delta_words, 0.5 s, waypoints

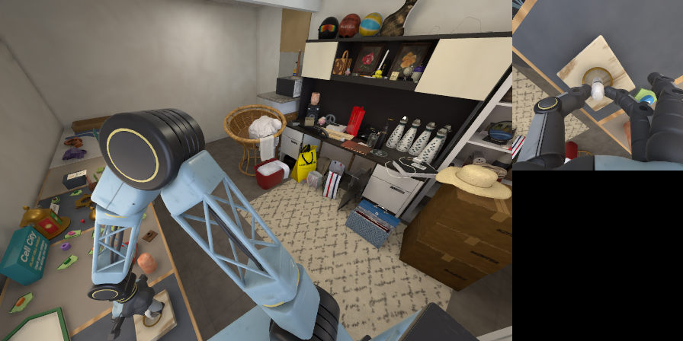R -403 801 212, 0 100 -1, -100 0 6, 18, tips 0 -22 175, 30 94 176, 0 20 177, -30 95 176. Base. Camera 894, 0 58 81, 100 0 0

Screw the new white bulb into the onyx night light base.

R right 1 away 1 tipaway 1 cw 62 tipright 1 close 14t500513495i500500500m500480492r500500500 B500500500
